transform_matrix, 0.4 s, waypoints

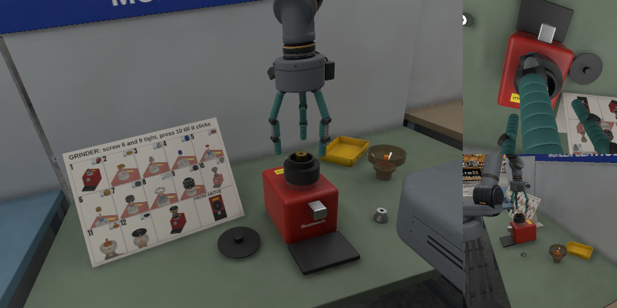R 423 188 244, 0 0 -100, -84 54 0, 96. Base. Camera -139 465 542, 88 -18 -44, -25 -96 -12
matrix: -0.539 -0.842 0.001 0.423 -0.842 0.539 -0.005 0.188 0.003 -0.003 -1.000 0.244; gripper: 0.096
base: 0.000 0.000 0.000

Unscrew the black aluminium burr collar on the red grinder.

matrix: -0.537 -0.844 0.001 0.422 -0.844 0.537 -0.004 0.188 0.002 -0.003 -1.000 0.184
